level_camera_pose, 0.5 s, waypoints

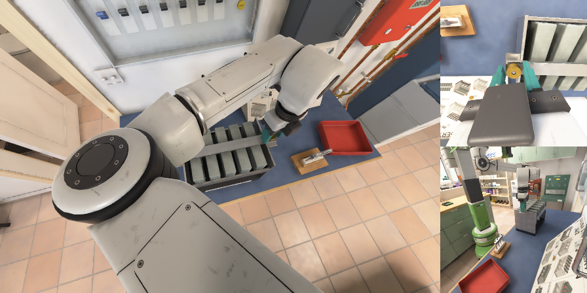R 164 414 224, 0 100 0, -90 0 -44, 40. Camera 649, 0 91 41, 100 0 0
R541604306500600500410500456040

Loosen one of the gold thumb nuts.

R541603306499600500413500450020
